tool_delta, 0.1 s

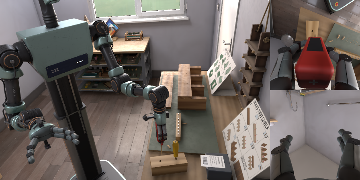R -304 475 484, 65 -1 -76, 75 10 65, 126, tips 0 -73 145, 12 71 147, -12 71 147. L 58 743 802, 1 100 -1, -9 1 100, 35, tips 0 26 145, 12 -27 146, -12 -27 146. Base. Camera 1784, -5 51 86, 100 10 0

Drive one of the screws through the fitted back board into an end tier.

R500501500500500500500i500500500m500500500 L470553479504500500485t500467484i500529489m500528490 B500500500
